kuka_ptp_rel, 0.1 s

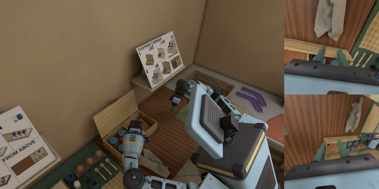R joints 121 38 -63 99 -77 93 44, 520 -121 227, 4 42 -91, -36 86 38, 37. L joints 128 38 -90 92 96 -94 -125, 556 199 116, 0 0 -100, -1 100 0, 37. Torso joints 336. Base. Camera 82 678 1141, 51 -57 -65, -74 -67 0

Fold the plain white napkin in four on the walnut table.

R: PTP_REL {A1 -0.78, A2 0.63, A3 0.98, A4 0.26, A5 0.66, A6 -0.37, A7 -3.96}
L: PTP_REL {A1 -0.32, A2 0.31, A3 0.03, A4 0.25, A5 -0.21, A6 0.06, A7 -2.22}
